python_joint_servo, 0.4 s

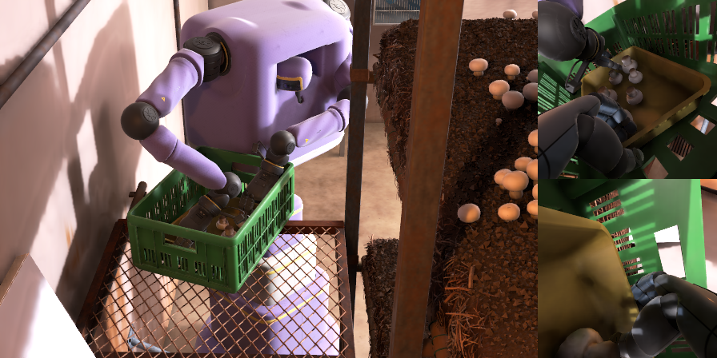R joints 78 70 -130 117 -143 101 -53, 245 -519 45, -40 -35 -85, 38 -91 19, 34, tips 17 15 105, 26 65 107, 7 65 107. L joints 54 -20 -95 71 53 -54 24, 230 -264 54, -22 4 -98, -26 96 9, 21, tips 17 -22 105, 26 -58 106, 7 -58 106. Torso joints 514. Camera 1552 -1401 1168, -64 58 -51, 68 73 -2
right.servo_j([1.362, 1.229, -2.268, 2.048, -2.500, 1.770, -0.918])
right.gripper.move(0.034)
right.move_thumb(0.017, 0.015, 0.105)
right.move_index(0.026, 0.065, 0.107)
right.move_middle(0.007, 0.065, 0.107)
left.servo_j([0.943, -0.356, -1.657, 1.238, 0.921, -0.935, 0.417])
left.gripper.move(0.021)
left.move_thumb(0.017, -0.022, 0.105)
left.move_index(0.026, -0.058, 0.106)
left.move_middle(0.007, -0.058, 0.106)
torso.move(0.514)

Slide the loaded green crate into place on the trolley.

right.servo_j([1.405, 1.266, -2.256, 2.096, -2.496, 1.795, -0.962])
right.move_index(0.026, 0.065, 0.106)
right.move_middle(0.007, 0.066, 0.106)
left.servo_j([0.933, -0.345, -1.626, 1.274, 0.896, -0.970, 0.421])
left.move_index(0.026, -0.058, 0.107)
left.move_middle(0.007, -0.058, 0.107)
